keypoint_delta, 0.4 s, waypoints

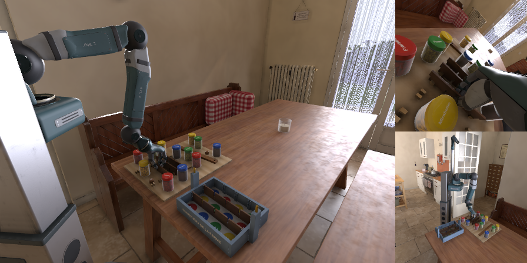R -199 517 819, 1 100 0, 72 0 70, 7, tips 15 36 125, 24 56 126, 7 58 125. Base. Camera 1303, -1 39 92, 100 2 0

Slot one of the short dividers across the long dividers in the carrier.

R500500500504499505495499496t500505500i500492499m500496499 B500500500
